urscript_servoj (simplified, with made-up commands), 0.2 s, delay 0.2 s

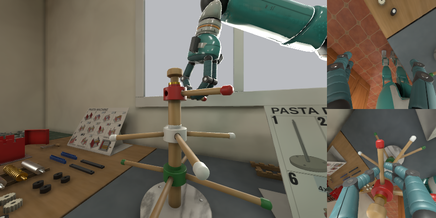R joints 84 84 -42 115 -77 99 49, 410 -276 300, 25 8 -97, -96 -9 -26, 7, tips 0 -12 144, 12 13 145, -12 13 146. L joints 94 65 -68 109 -78 94 -24, 419 178 190, -1 0 -100, 0 -100 0, 126, tips 0 75 145, 12 -74 147, -12 -74 147. Torso joints 486. Base. Head -31 0. Camera 186 -46 256, 86 -51 0, -51 -86 0
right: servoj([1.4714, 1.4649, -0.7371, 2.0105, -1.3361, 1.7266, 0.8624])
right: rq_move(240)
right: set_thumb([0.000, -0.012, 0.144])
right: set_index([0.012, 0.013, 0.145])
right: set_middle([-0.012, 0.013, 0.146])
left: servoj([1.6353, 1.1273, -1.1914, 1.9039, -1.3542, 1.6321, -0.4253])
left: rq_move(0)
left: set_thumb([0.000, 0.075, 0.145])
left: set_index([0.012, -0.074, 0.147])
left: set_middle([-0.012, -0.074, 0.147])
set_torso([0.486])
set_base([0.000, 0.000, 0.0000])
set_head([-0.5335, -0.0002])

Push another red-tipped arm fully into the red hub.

right: servoj([1.4762, 1.4578, -0.7383, 2.0150, -1.3366, 1.7283, 0.8737])
right: rq_move(255)
right: set_thumb([0.000, -0.007, 0.142])
right: set_index([0.012, 0.010, 0.145])
right: set_middle([-0.012, 0.008, 0.145])
left: servoj([1.6348, 1.1284, -1.1912, 1.9042, -1.3541, 1.6318, -0.4262])
